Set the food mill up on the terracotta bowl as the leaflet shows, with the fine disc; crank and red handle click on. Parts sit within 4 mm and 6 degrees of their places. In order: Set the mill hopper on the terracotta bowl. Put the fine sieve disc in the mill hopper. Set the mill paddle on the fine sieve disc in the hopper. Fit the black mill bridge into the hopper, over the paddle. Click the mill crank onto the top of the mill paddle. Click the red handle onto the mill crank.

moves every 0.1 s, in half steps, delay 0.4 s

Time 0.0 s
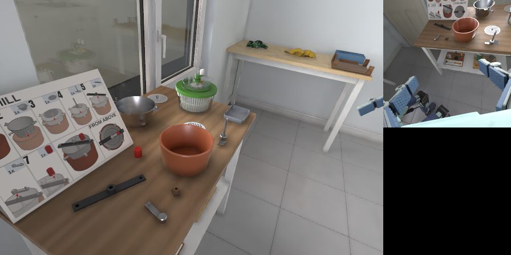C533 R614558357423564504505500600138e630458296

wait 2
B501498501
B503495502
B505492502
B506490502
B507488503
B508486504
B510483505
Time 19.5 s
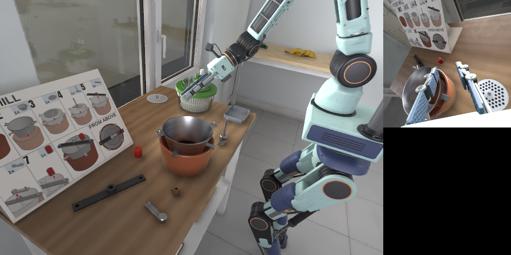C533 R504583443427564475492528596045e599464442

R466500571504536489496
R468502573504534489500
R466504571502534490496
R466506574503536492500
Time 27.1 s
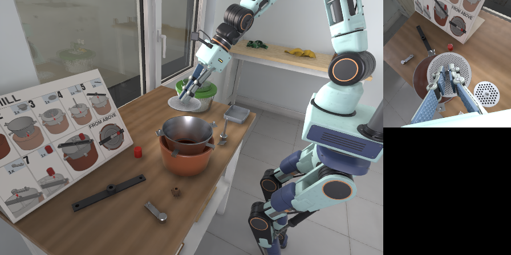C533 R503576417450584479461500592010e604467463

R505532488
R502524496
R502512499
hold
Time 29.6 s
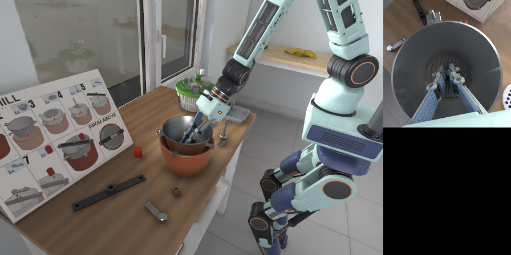C533 R506612406451584478458500591014e581474426

R501490502
R508474503
R512456505
R514442507
R517438507
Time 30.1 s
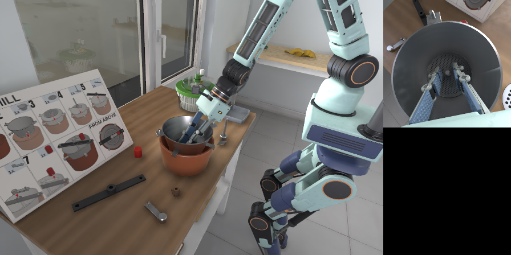C533 R506612406451584478458500591027e581474426

R518442508
R515444508499500498511
R514450507
R511456506500500500520
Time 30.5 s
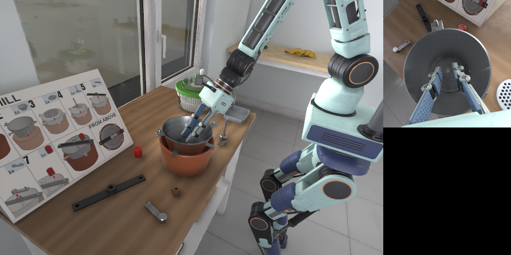C533 R508603407450584478459500591027e589469432

R511464501
R507472499
hold
R500498500
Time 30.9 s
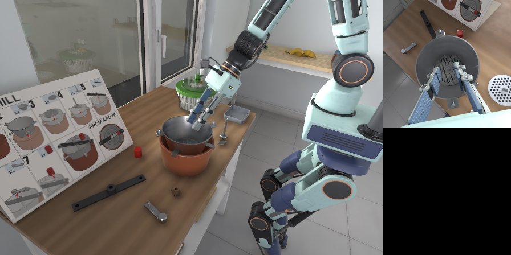C533 R512590409451584478459500591039e599464448

hold
hold
R513496515498498501500
R530494532498496501496
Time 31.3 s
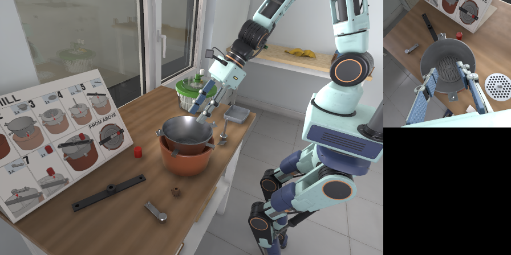C533 R514584410451584478459500591050e604463453

R544492544497492503500
R546494547495488504493
R551494553494484505500
R555494558492480507500
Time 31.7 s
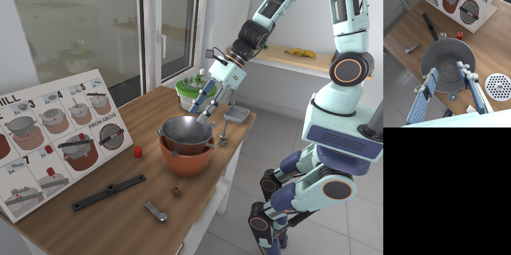C533 R515584410451584477458500591050e606463455

R558494564492478509500e596582647
R560498567492478509500e611604637
R566502567492476509500e626626624
R568510566492476509497e625642601
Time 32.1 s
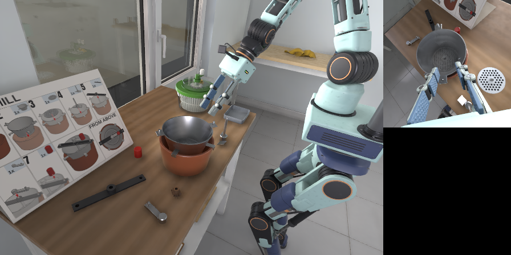C533 R525582421450582471451501587042e618466472

R562522563491478508500e616652576
R552536551492480507500e589638550
R540548537494482505500e560612530
R523554520496488501500
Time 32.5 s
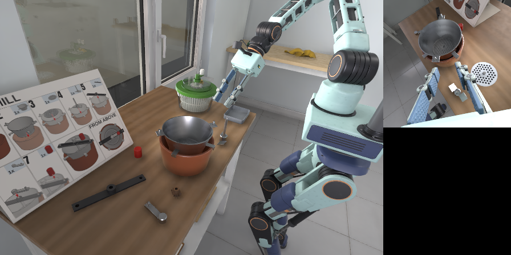C533 R539581435450575458437501577042e642488502

R508554506
R499546496502498499500
R496532495
R497518497
